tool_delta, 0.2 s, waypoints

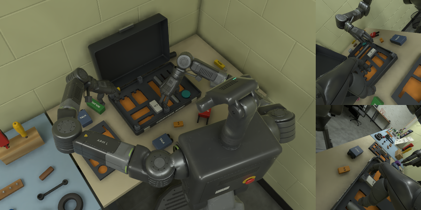R 63 1172 840, 0 100 1, -69 1 -73, 81, tips 14 -2 124, 24 95 125, 6 95 125, -10 40 66, -22 39 59. L -227 1116 794, 0 100 0, -94 0 -35, 44, tips 15 -17 125, 24 -76 125, 6 -76 125, -10 -40 66, -22 -40 59. Base. Camera 1268, 0 82 57, 100 0 0

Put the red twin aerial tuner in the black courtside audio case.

R555457497499501479501t500500500i500500500m500500500r500500499l500500500 L500500500500500500499t500500500r500500500l500500499 B500500500
